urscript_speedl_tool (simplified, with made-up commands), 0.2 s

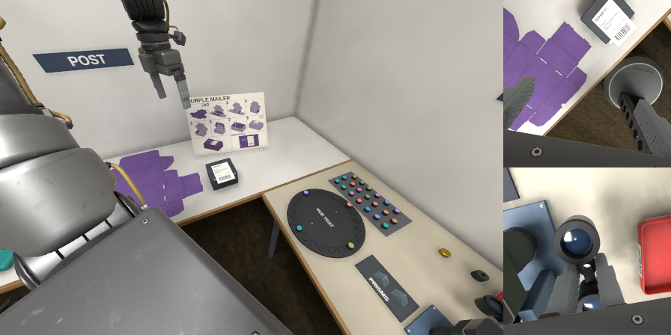R 572 507 27, -1 100 -1, 91 1 41, 19. L -228 195 493, 0 100 0, 80 0 -60, 110. Base. Head 37 44. Camera 1464, 0 69 72, 100 0 0

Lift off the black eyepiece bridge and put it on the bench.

right: speedl(in_tool([0.022, 0.047, 0.192, 0.00, 0.00, 0.00]), a=5)
right: rq_move(255)
left: speedl(in_tool([0.000, 0.000, 0.000, 0.00, 0.00, 0.00]), a=5)
left: rq_move(0)
set_base([0.000, 0.000, 0.00])
set_head([0.00, 0.00])
